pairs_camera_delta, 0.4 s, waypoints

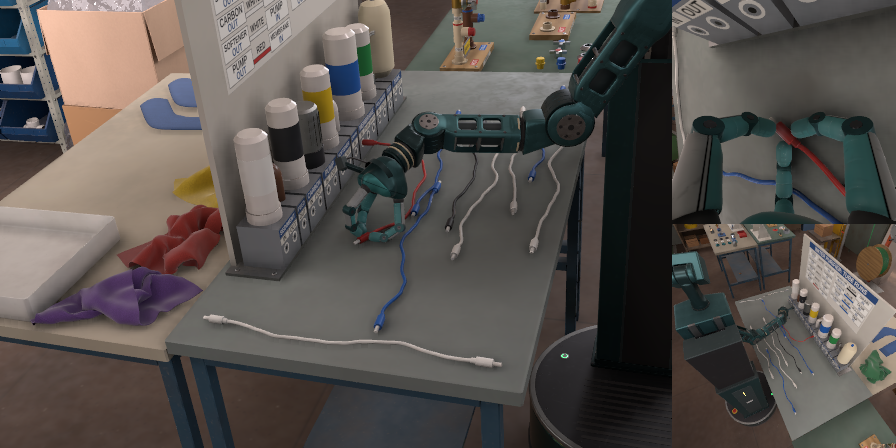R 51 27 1624, -34 93 12, 69 16 71, 20, tips 0 -19 136, 15 9 136, -16 9 136. Base. Camera 850, -12 -86 -50

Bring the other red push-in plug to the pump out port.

position x=+0 y=+4 z=+2 rotation rx=+0.0 ry=+0.0 rz=-0.1 grip=-9 thumb thumb_x=+0 thumb_y=+5 thumb_z=+0 index index_x=-4 index_y=-2 index_z=+1 middle middle_x=+3 middle_y=-2 middle_z=+1 | base forward=+0 left=+0 turn_left=+0.0
